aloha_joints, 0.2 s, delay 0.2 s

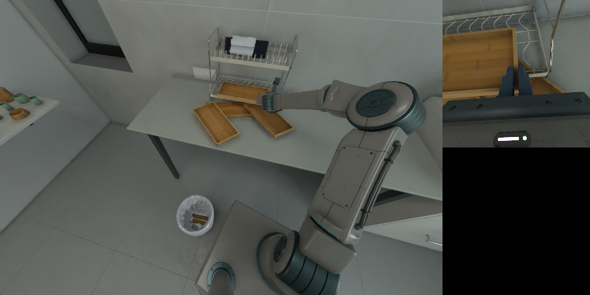R joints 4 47 47 98 59 -36 108, 711 294 899, 81 20 -56, 23 -97 -2, 6. Torso joints 414. Base. Head 29 55. Camera -13 185 1414, 50 28 -82, 48 -88 0
[0.076, 0.812, 0.817, 1.711, 1.034, -0.636, 1.881, 0.06, 0.414, 0.000, 0.000, 0.000, 0.504, 0.956]

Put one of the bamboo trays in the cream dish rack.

[-0.018, 0.955, 0.744, 1.394, 1.183, -0.545, 1.647, 0.00, 0.414, 0.000, 0.000, 0.000, 0.502, 0.956]
